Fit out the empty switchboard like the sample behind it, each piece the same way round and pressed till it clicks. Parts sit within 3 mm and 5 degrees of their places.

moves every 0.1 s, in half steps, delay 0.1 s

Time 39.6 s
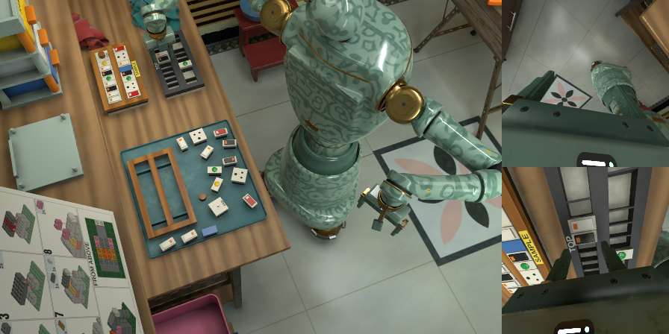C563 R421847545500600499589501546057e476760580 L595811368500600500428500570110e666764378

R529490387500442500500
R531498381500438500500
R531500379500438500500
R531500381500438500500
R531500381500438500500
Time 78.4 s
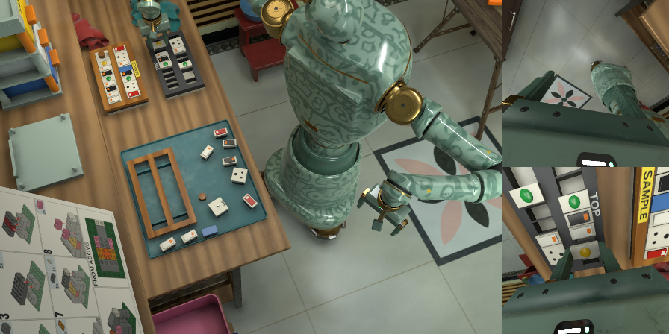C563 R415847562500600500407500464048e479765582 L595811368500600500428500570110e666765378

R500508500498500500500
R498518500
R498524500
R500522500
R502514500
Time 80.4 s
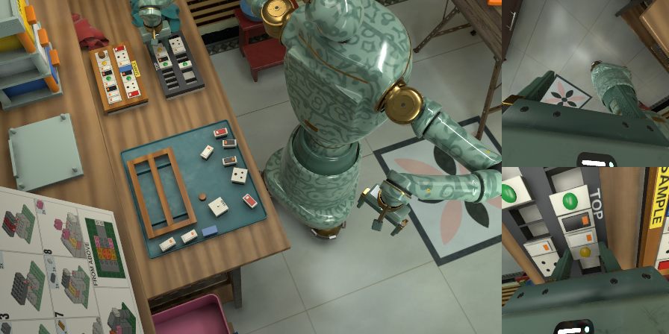C563 R415856561500600499407500464048e477767580 L595811368500600500428500570110e666765378

R502496500500500500510
R502496500500500500509
L502500500
hold
hold
hold
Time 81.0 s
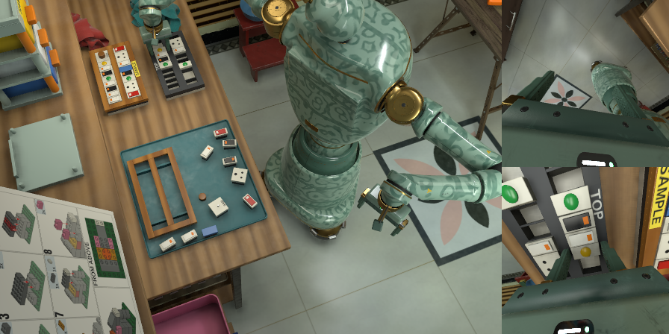C563 R415855561500600499407500464057e477767581 L595811368500600500428500570110e666765378

hold
R502478498
R504456492
R520452463
R537460430
R550476408500502500500
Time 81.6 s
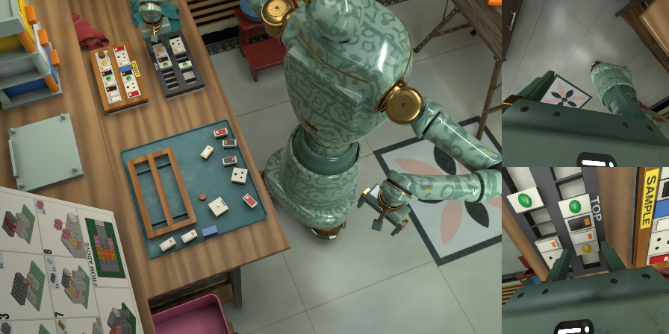C563 R417848558500600499407499464057e479765582 L595811368500600500428500570110e666765378

R559490396
R563498391e490508494
R565500391498502500500e481514485
R567500391e475512481
R569500395500502500500e465514470
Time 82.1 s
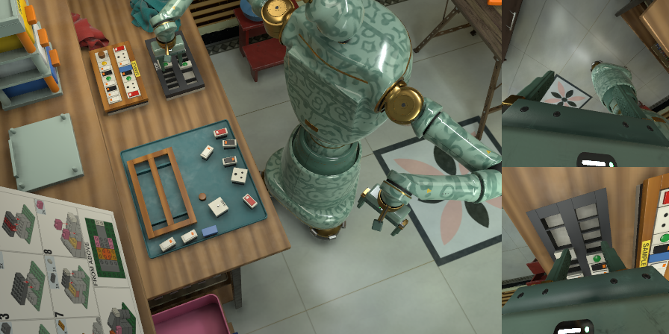C563 R433845531499600500406499466057e478766582 L595811368500600500428500570110e666765378

R569500395
R569500395498502498500
R573500397
R574500399498502500500
R576498399
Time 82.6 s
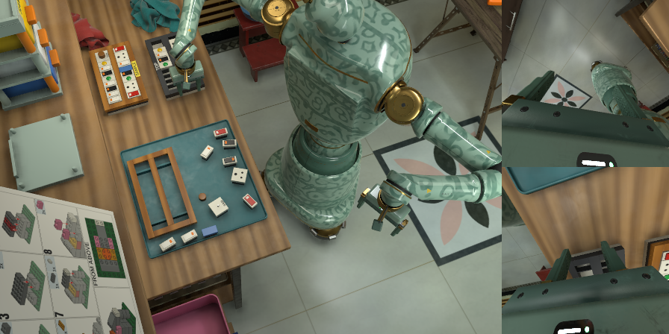C563 R452845502500600500406500467057e467770570 L595811368500600500428500570110e666765378

R576498401500502500500
R578502403e448528396
R576508407498502500500e459530388
R561522425498502500500e472530405
R544536450
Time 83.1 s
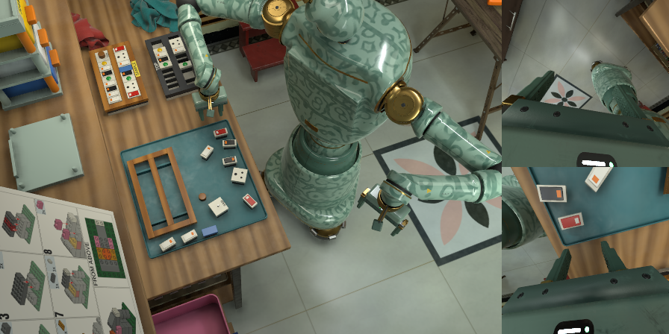C563 R472846476499600500405499469057e453778544 L595811368500600500428500570110e666765378

R523536475
R508528494
hold
R500504502
hold
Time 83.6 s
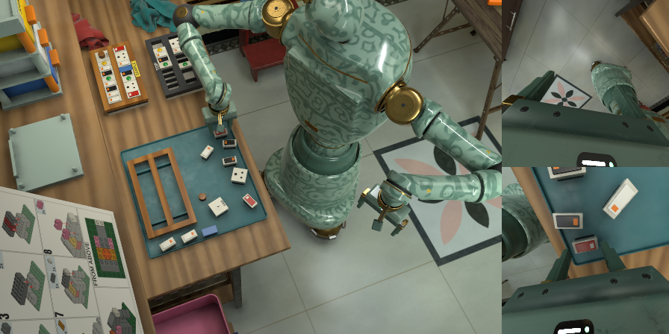C563 R479854469500600500405500469057e451784535 L595811368500600500428500570110e666765378

hold
R500510500
R500520500
R500524500
R500522500
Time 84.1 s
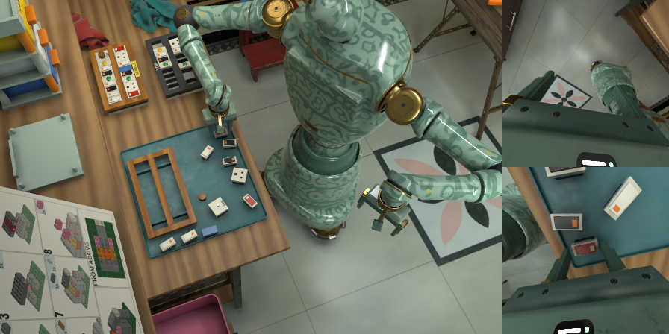C563 R479857469500600500405500469057e451785534 L595811368500600500428500570110e666765378

hold
R500504500500500500500
hold
R502500502500500500480
hold
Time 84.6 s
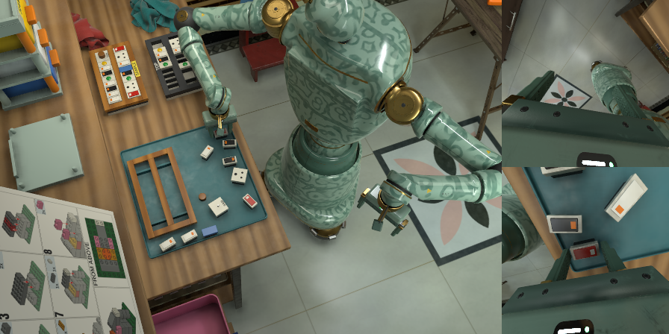C563 R478859469500600500405500469057e452786534 L595811368500600500428500570110e666765378

R500498500
hold
hold
hold
R500478500
R500456502
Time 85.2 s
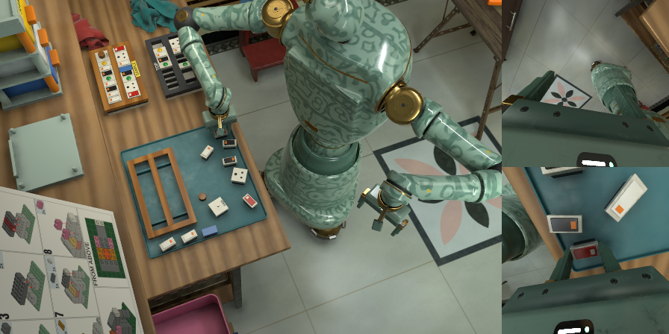C563 R479859469500600500405500469048e452786534 L595811368500600500428500570110e666765378

R496436506
R489426518
R470434543
R449454572
R436476589502498500500
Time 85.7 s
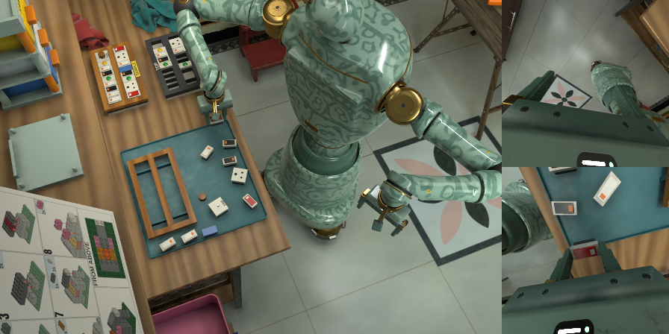C563 R474842475500600499405500469048e452778542 L595811368500600500428500570110e666765378

R434492597
R436500599502498500500
R440502601
R443500604
R443500606502498500500
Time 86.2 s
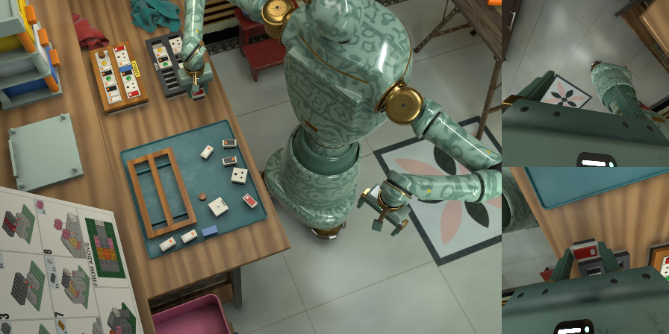C563 R458840499500600500405500468048e466770569 L595811368500600500428500570110e666765378

R447500606
R449500606500498500500e560486549
R451498608500498500500
R455498610
R459500610502498500500
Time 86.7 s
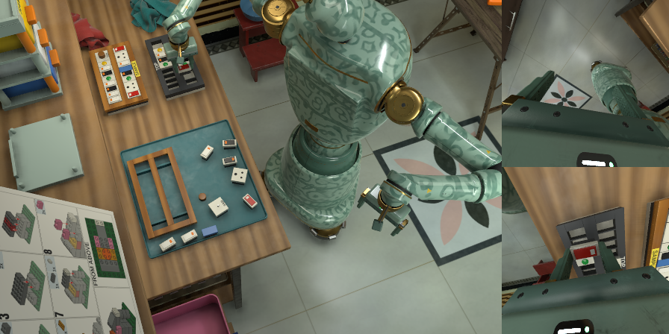C563 R442840530500600499406500466048e483765585 L595811368500600500428500570110e666765378

R461500610e539490522
R463500613502498500500e533496517
R465500613e527494513
R469502613500498500500e520494509
R473504611e514498507
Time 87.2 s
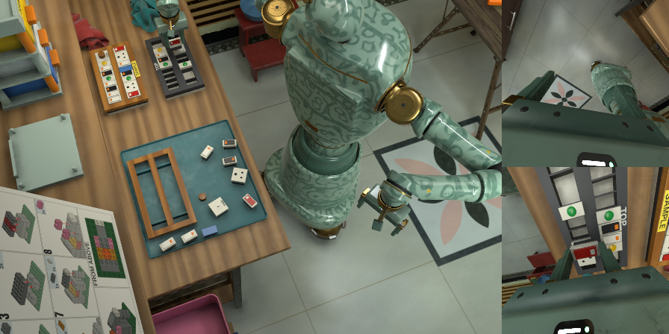C563 R433840558500600500406500465048e493762590 L595811368500600500428500570110e666765378

R480512595502498500500e504502502
R487522572e498508500
R492524538
R495522512
R500514500
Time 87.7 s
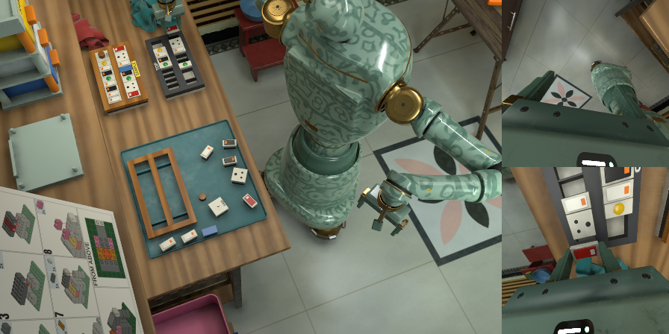C563 R427845580500600500407500464048e494763591 L595811368500600500428500570110e666765378

hold
hold
hold
R498508500498500500500
R498518502
R498524502498498500500
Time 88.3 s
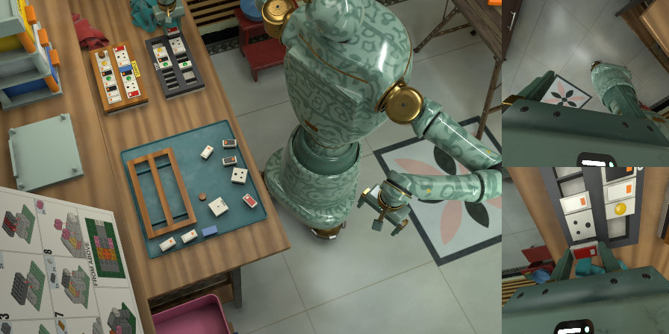C563 R427847579500600500407500464048e493764591 L595811368500600500428500570110e666765378

R500524500
R500514500
hold
hold
R500496500
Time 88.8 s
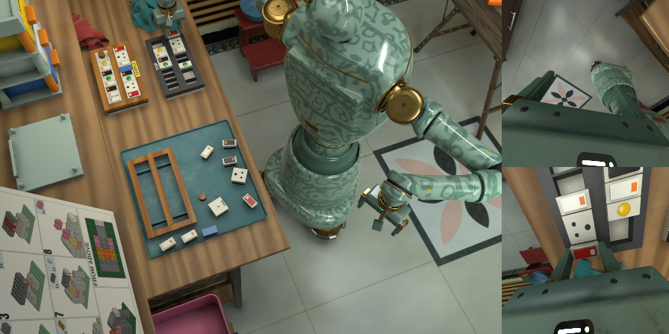C563 R427851580500600499407499463048e491765590 L595811368500600500428500570110e666765378

R500492500
R500494502
R500498502502502500500
R500506502
R500512500
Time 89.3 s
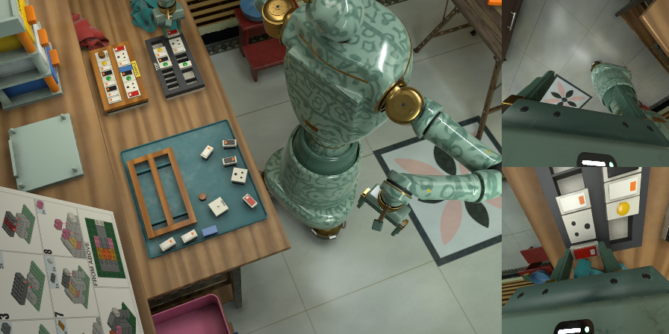C563 R427851580500600499407500464048e491764590 L595811368500600500428500570110e666765378

R500508500
hold
hold
R502512500
R502524500
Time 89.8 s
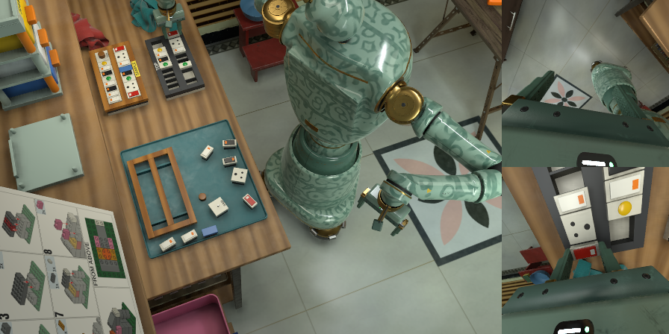C563 R427852580500600500407500464048e491765590 L595811368500600500428500570110e666765378

R500528498
R500528498
R500528498
R500524498
R502512500e500506500
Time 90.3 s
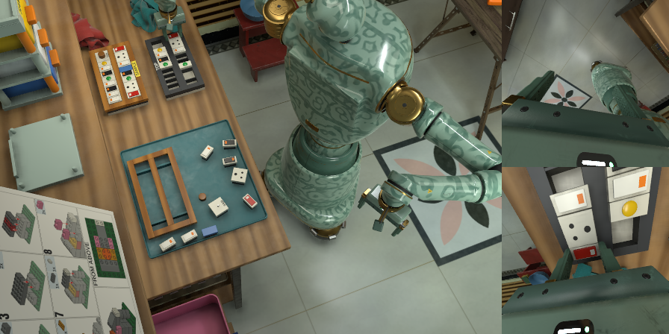C563 R427856580499600500407499464048e489766589 L596811368500600500428500570110e666764378

R502500500e508506504
R500498498e504502502
hold
hold
hold
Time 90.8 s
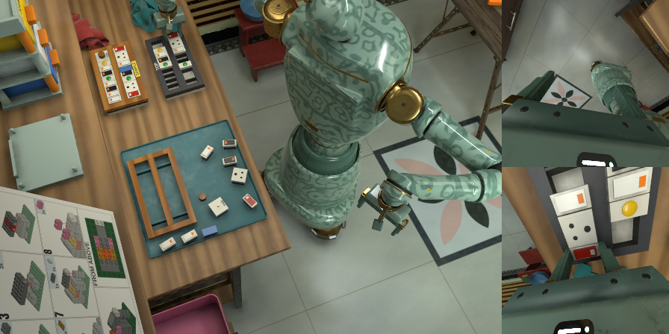C563 R427856580500600500407500464048e490766589 L595811368500600500428500570110e666764378

R502498498500500500510
R502498498500500500509
hold
hold
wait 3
R500478500
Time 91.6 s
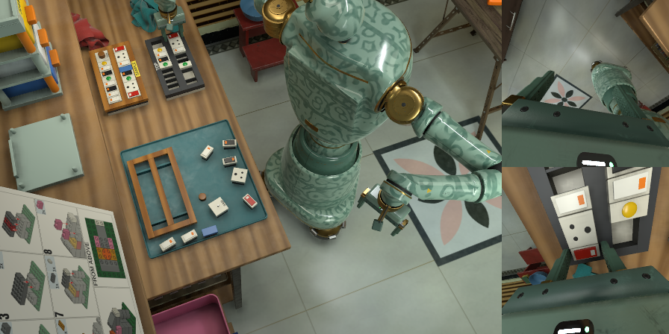C563 R427856580500600500407500464057e490766589 L595811368500600500428500570110e666764378

R500456492
R506450460500502500500
R513458425500504500500
R518474399500506500500e496498498
R523490385500508500500e486508493
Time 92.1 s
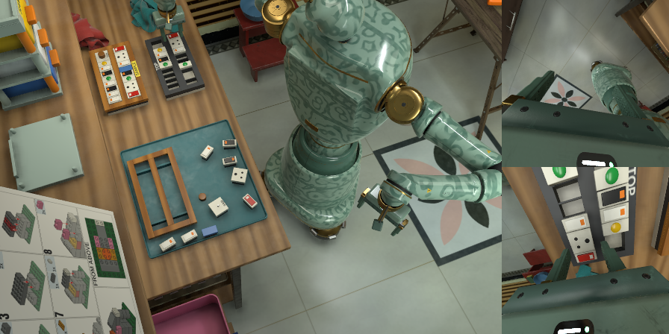C563 R429846569500600500406500466057e492763590 L595811368500600500428500570110e666764378

R527498379498508500500e475508487
R531500379498506500500e469508483
R535500379500506500500e459512476
R539500380500508500500e455516472
R543498384498508500500
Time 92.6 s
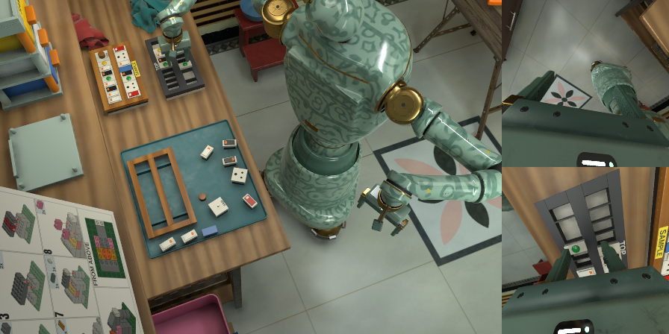C563 R437845536500600500404500472057e485765586 L595811368500600500428500570110e666765378

R547498386498508500500
R551500386498508500500
R555500386498508500500
R559500390500508500500
R563500393500508500500
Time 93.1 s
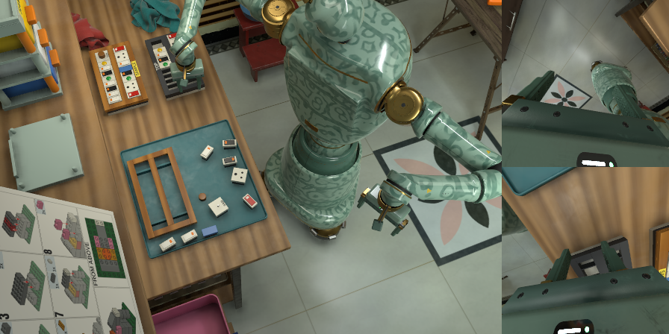C563 R451845505500600500402500479057e470769574 L595811368500600500428500570110e666765378

R567498395498508500500
R569498397498508500500e444518403
R572500399498508500500
R576500401498508500500
R580504403500508500500
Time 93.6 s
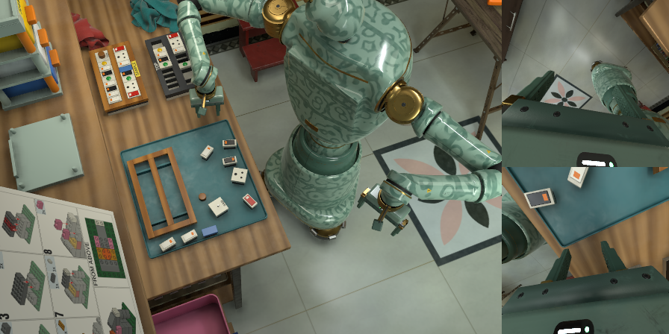C563 R470845477500600500401500486057e454775549 L595811368500600500428500570110e666764378

R578508409500506500500
R565522429498504500500
R546534452498504500500
R523534477
R508526492
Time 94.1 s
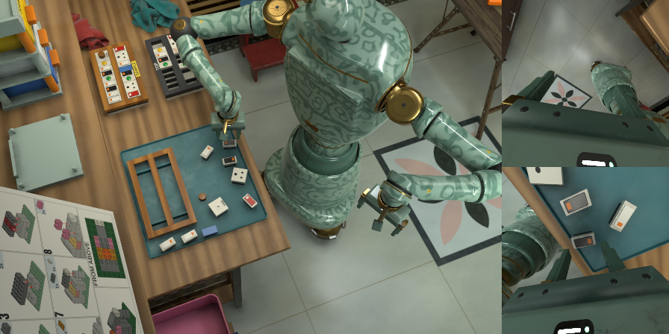C563 R487851458499600501400499491057e450784520 L595811368500600500428500570110e666764378

R502514500
hold
hold
hold
R498510502
R496522502
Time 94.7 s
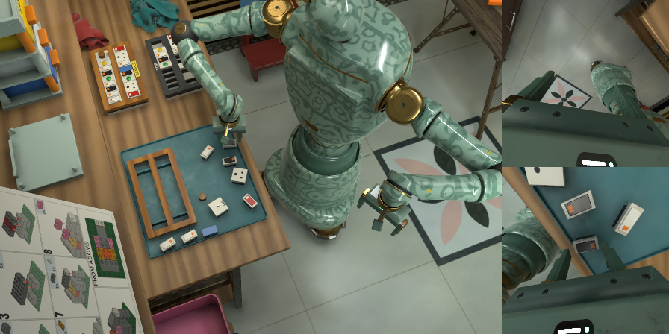C563 R487854458500600500400500491057e451786519 L595811368500600500428500570110e666764378

R498526502
R500522502500500498500
R500512500
R500504500
hold
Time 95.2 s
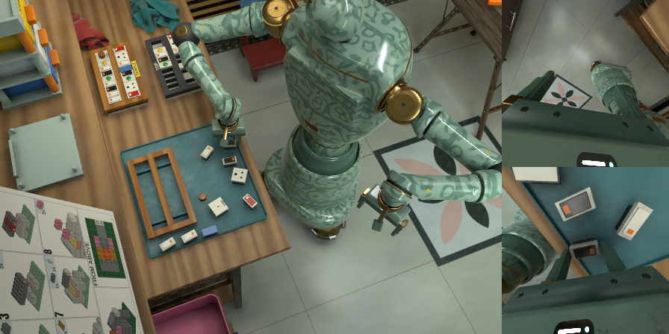C563 R487859458500600500400500491057e451789520 L595811368500600500428500570110e666764378

R502500502500500500480
hold
R500498500
hold
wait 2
R500478502
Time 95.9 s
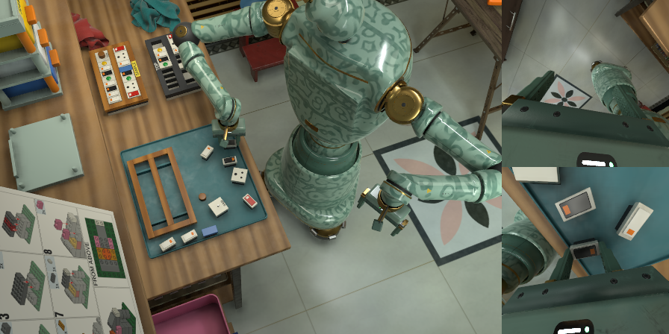C563 R487859458500600500400501491048e451789520 L595811368500600500428500570110e666764378

R500454502
R494432506
R483422519
R456434546500496500500
R433458573500492500500
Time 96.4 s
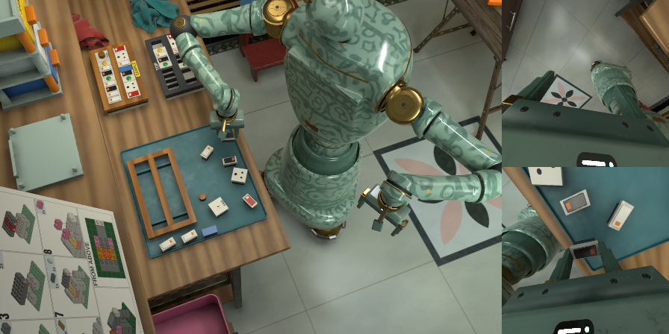C563 R485846460500600500400500491048e450782523 L595811368500600500428500570110e666764378

R422480591502490500500
R422494597502490500500
R424500601502490500500
R427500605502490500500
R435500609502490502500
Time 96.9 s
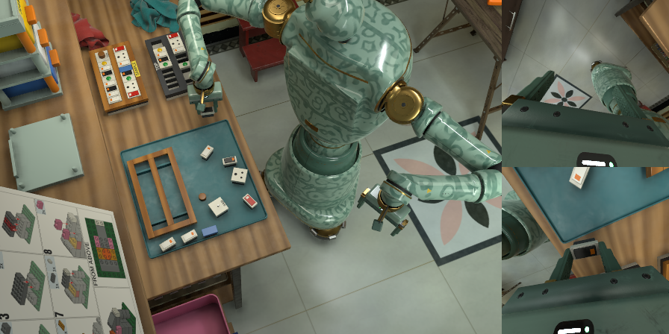C563 R465840483501600500402501482048e456773554 L595811368500600500428500570110e666764378

R439500611500490502500
R445500614500490500500
R451500616502490500500e569488571
R455500618502490500500
R461500618502490500500
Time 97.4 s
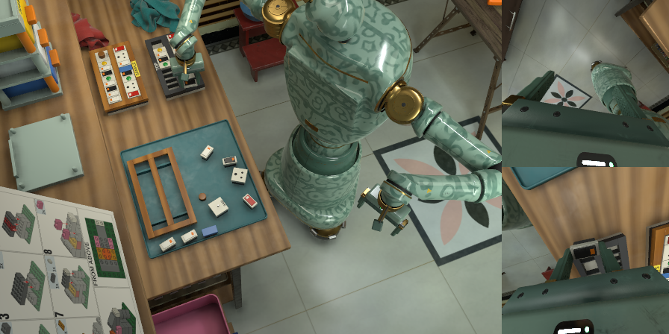C563 R450840510500600499403500474048e475768579 L595811368500600500428500570110e666764378

R467500621502490500500
R471504619502490500500e560488537
R478512601502492500500e547494526
R487522577500494500500e527498513
R494526544502496500500
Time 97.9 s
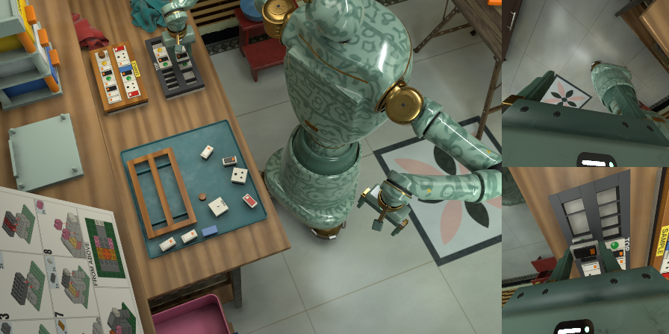C563 R440842544500600500406500465048e491764590 L595811368500600500428500570110e666765378

R497522516
R500514502
hold
hold
hold
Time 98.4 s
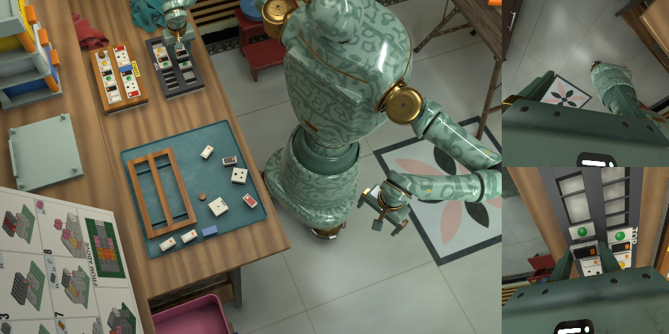C563 R439846550500600500407500464048e492764590 L595811368500600500428500570110e666765378

R500510500498500500500
R500520500
R500524500
R502522500500498498500
R500514500
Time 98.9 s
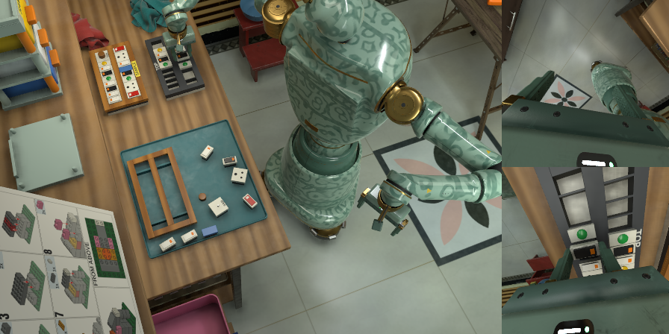C563 R439851550500600500407500463048e491765590 L595811368500600500428500570110e666765378

R500504500500500500500
hold
hold
R502512498
R502524498
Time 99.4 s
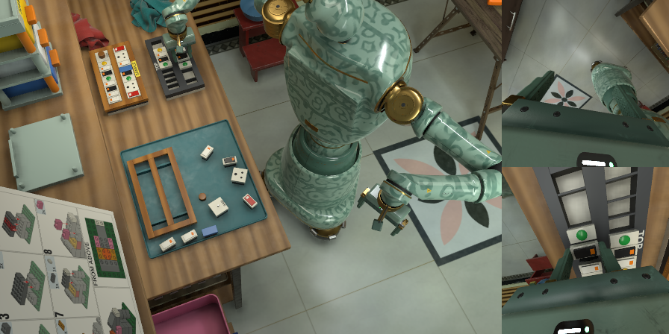C563 R439852550500600500407500463048e490765589 L595811368500600500428500570110e666765378

R502526498
R502528498e494510498
R502528498e492512496
R502526498
R502510498
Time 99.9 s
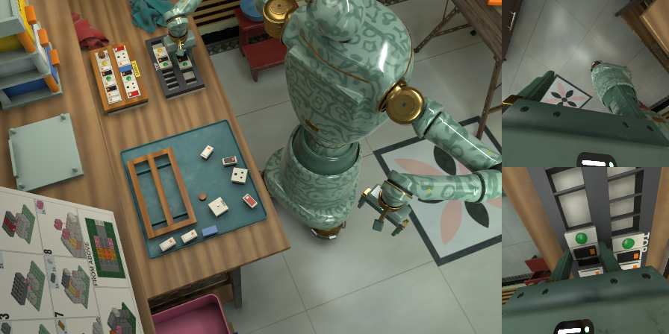C563 R439856550500600500407500463048e489767589 L596811368500600500428500570110e666765378

R502498498
R502496498
hold
hold
R502498500500500500500
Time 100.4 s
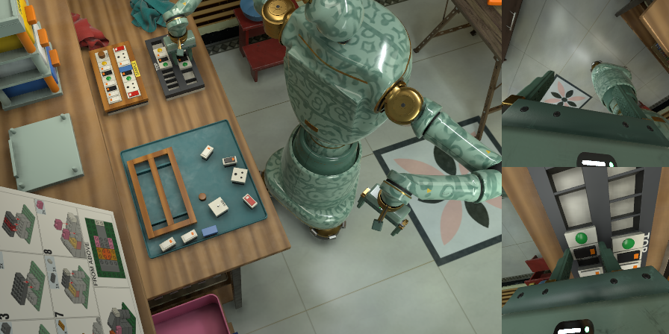C563 R439856550500600500407500463048e489766589 L595811368500600500428500570110e666765378

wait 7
R500498500500500500510
R500498500500500500509
hold
hold
hold
hold
R502478500
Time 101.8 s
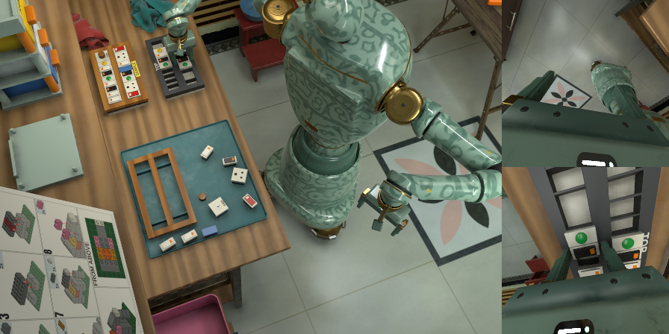C563 R439856550500600500407500463057e489766589 L595811368500600500428500570110e666765378

R504456492
R510450462500498500500
R517458429500496500500
R524476403500494500500e465510480
R529490389e449518470
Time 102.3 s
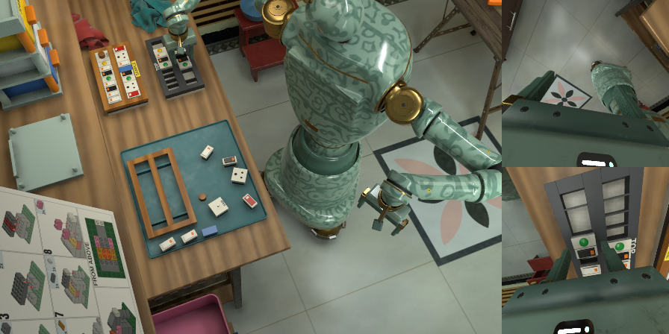C563 R441846542500600500408500462057e489764589 L595811368500600500428500570110e666765378

R529498385498496500500
R529498383498494500500
R529498383500494500500
R531500383500494500500
R531500385498494500500
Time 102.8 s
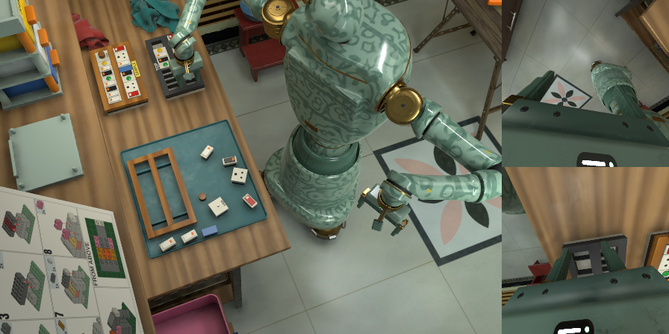C563 R448845514500600500409500458057e472769576 L595811368500600500428500570110e666765378

R531498385498494500500
R529498385500494500500e436514395
R529500383500494500500
R529498383498494500500
R531500385498494500500
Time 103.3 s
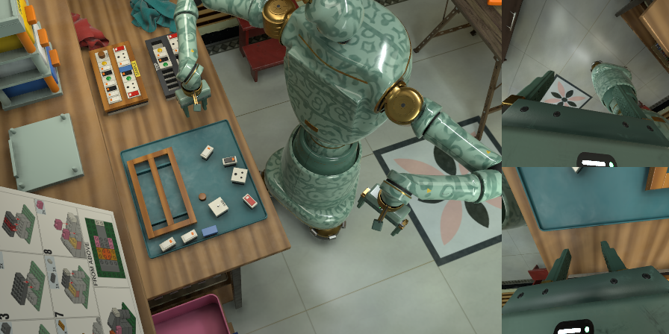C563 R457845480500600501412500453057e454774550 L595811368500600500428500570110e666765378

R531500385
R531498383498494500500
R531498383498494500500
R531498385498494502500
R529498385498494502500
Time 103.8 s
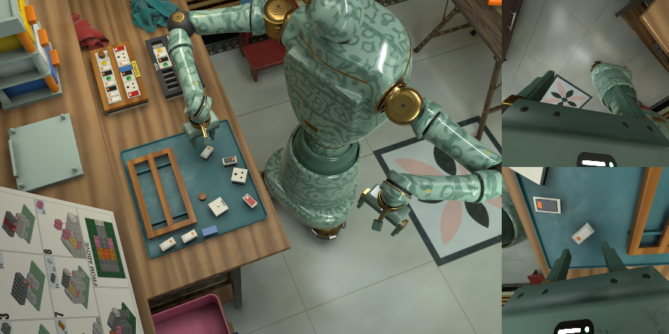C563 R466845448501600500414501448057e449778517 L595811368500600500428500570110e666765378

R529498385498494500500
R529500385500494500500
R529500385500494502500
R529502385498494502500
R527506389498494500500
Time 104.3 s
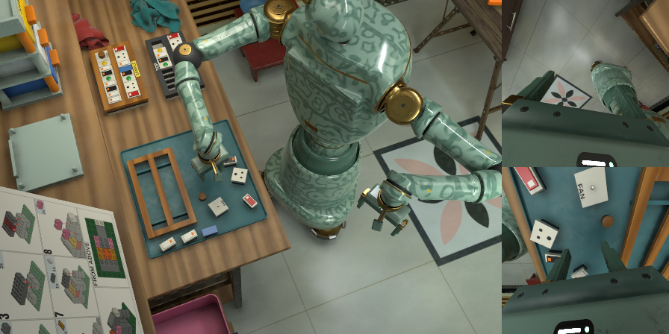C563 R474845417500600501417501444057e457779486 L595811368500600500428500570110e666765378

R520522413498496500500
R515534441
R505534470498498502500
R498528492
hold
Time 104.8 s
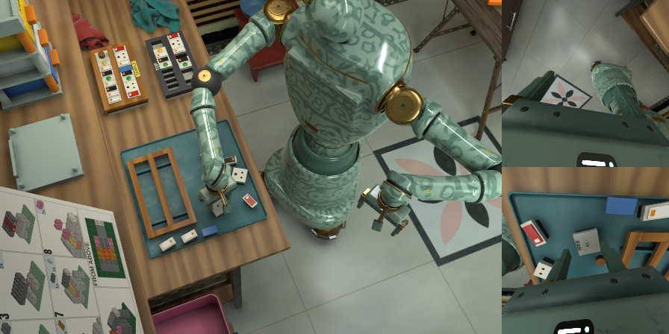C563 R480852397500600501419501441057e471782467 L595811368500600500428500570110e666765378

R496506502498500500500
hold
hold
R498510502
R496520502
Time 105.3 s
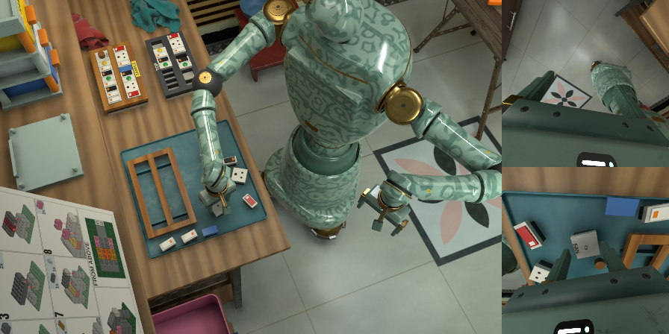C563 R479854396500600500419500441057e471784467 L595811368500600500428500570110e666765378

R498524502
R500522500
R500514500
hold
R500500502
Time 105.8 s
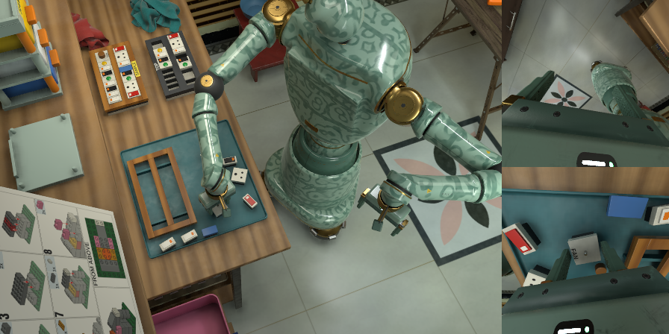C563 R479859397500600500419500441057e472787466 L595811368500600500428500570110e666765378

R500500502500500500480
hold
hold
R500498500
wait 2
R502476500
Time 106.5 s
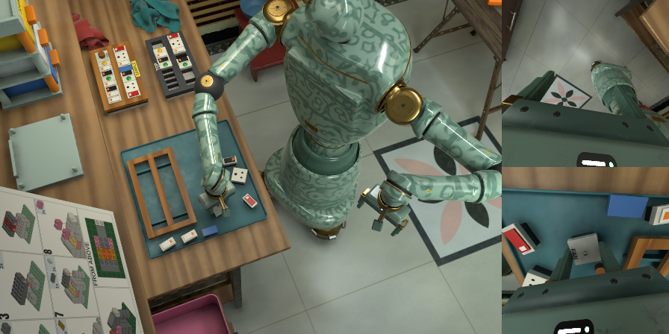C563 R479859397500600500419500441048e472787467 L595811368500600500428500570110e666765378

R502452502
R498430510
R493422524
R478434557500502500500
R464456591500504500500
